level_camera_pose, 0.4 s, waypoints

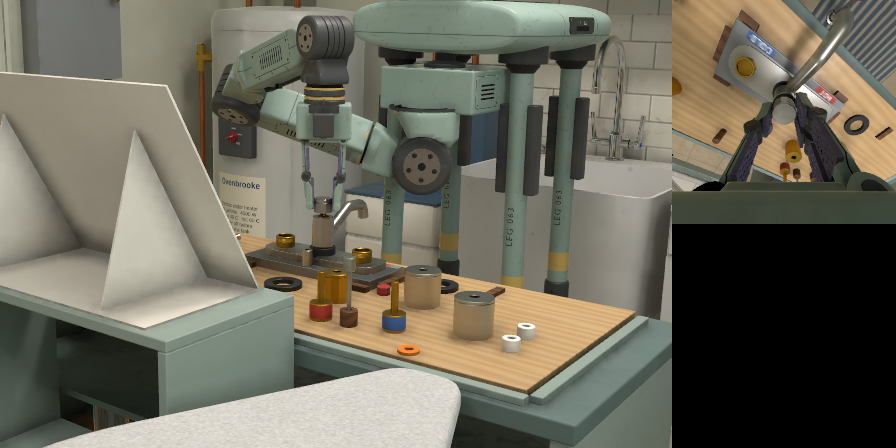R -15 281 1442, 0 100 0, 100 0 -1, 28. Camera 412, 0 22 98, 100 -2 0
R496570611500600500600500499028

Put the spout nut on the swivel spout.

R496571611500600500600500499019
